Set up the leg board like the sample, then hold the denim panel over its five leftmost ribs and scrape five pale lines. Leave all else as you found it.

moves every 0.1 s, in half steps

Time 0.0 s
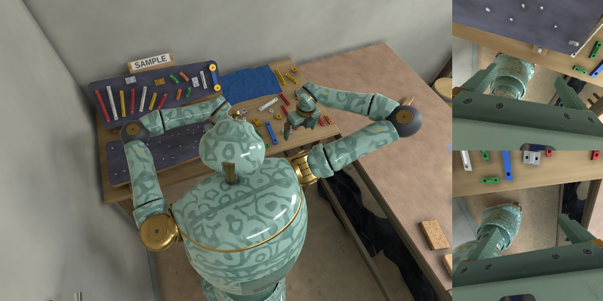C557 R566738424500600500591500542110e623668381 L488744418499600501591500541110e423684388

hold
hold
Re503500508 Le502498499
Re506494511 L500502500e502494496
Re505488514 Le504490495
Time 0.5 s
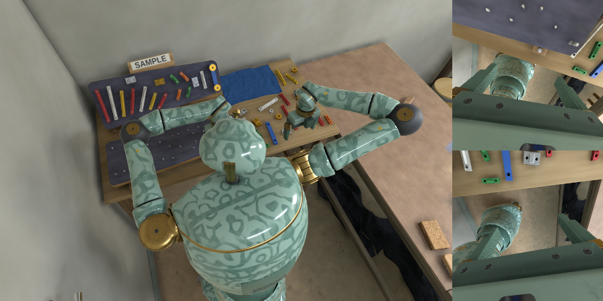C557 R566738424500600500591500542110e624668382 L488745418499600500591500541110e423683387

Re505484516 Le504488495
Re507484520 Le505486494
Re507484520 Le505484494
Re507484520 Le507484492
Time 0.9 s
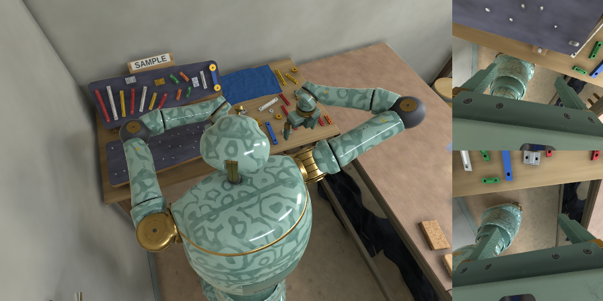C557 R566738424500600499591500542110e625664386 L488745418499600500591500541110e424680386

R500500500e506484518 L500500497e507484492
Re506486518 Le507482492
R500498500e505490516 Le507484492
Re504492512 L500498500e505486494
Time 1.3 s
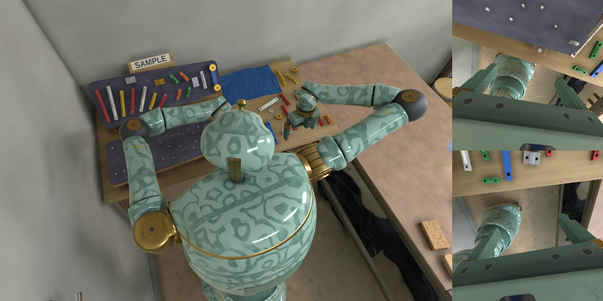C557 R566738424500600499591500542110e626662390 L488745418499600500591500541110e426676384

Re503494508 Le504490495
R499496498e502496506 Le502492496
hold
R499498498
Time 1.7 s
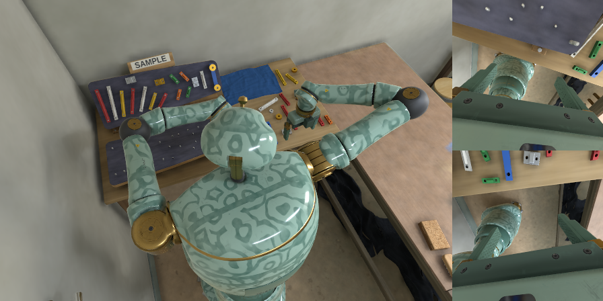C557 R566738424500600499591500542110e627661391 L489745418500600500591500541110e427674384

hold
L500496500
hold
hold
hold
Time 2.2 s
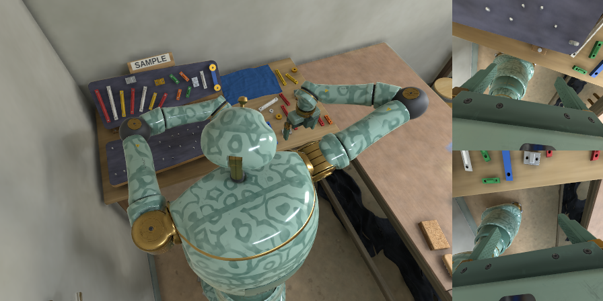C557 R566738424500600500591500542110e627661391 L489744418499600501591500541110e427674384

L500498497499498498500
L504498492498494497500
L509496488495490494500e496496498
L511494484493488490500e496494498
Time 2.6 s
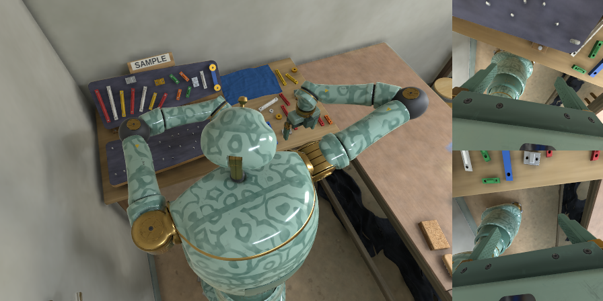C557 R566738424500600500591500542110e627661391 L489744417502600499589499545110e426674383

L514492482489484488500e492494496
L518492477486478485500e492492496
L522488473484474482500e488488494
L526484471480470480500e485492494
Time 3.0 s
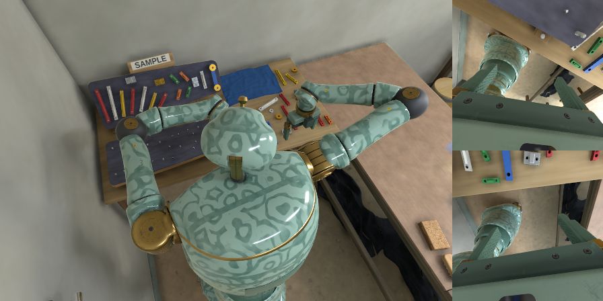C557 R566738424500600500591500542110e627661391 L493742412514599490581495558110e424672382

L530478470477464480500e485494494
L533470468473460478500e484490492
L536464468469456476500e484488492
L538458471464450475500e480490490
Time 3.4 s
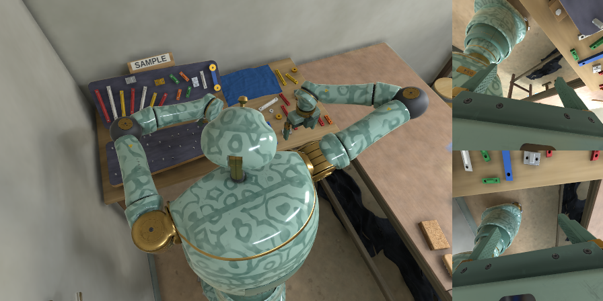C557 R566738424500600500591500542110e627661391 L500737405534592479559497580110e421670381

L541450474461446474500e480492490
L543442480456442475500e478486487
L542434486451438474500e478486487
L539428496445436474500e478488487
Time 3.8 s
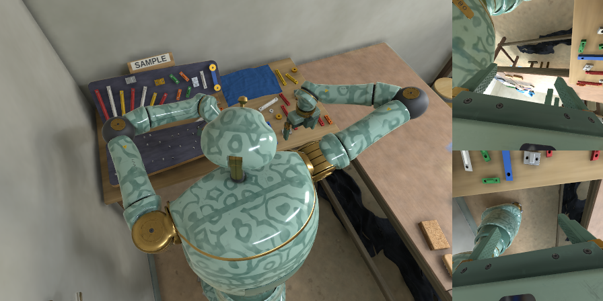C557 R566738424500600500591500542110e627661391 L509725401560575473521518596110e417667378

L536422505440434473500e475486484
L533416518435430473500e475488484
L527414530428428474500e474488482
L518416541422426473500e478488484
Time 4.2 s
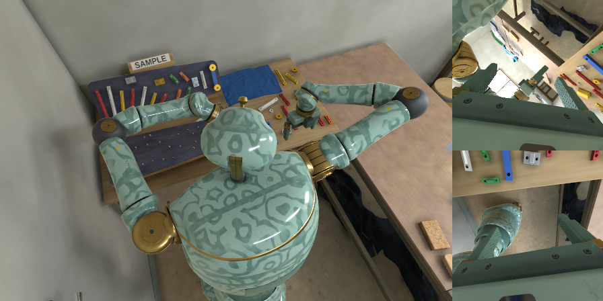C557 R566738424500600500591500542110e627661391 L517708405585549481482561577110e412664375

L512420556417424472500e477488482
L506430565410422470500e478490484
L499444573403418470500e484492489
L493464578401420471500
